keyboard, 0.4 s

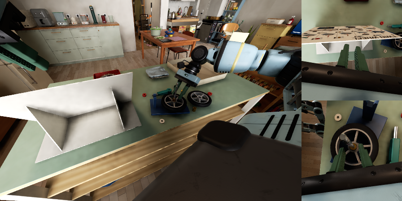R 141 343 412, -42 84 -34, -62 0 78, 32. L -239 86 202, -7 85 52, 99 0 12, 15. Base. Camera 429, 0 68 73, 100 0 0

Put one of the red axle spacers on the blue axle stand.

R> d73 w29 e5 z8
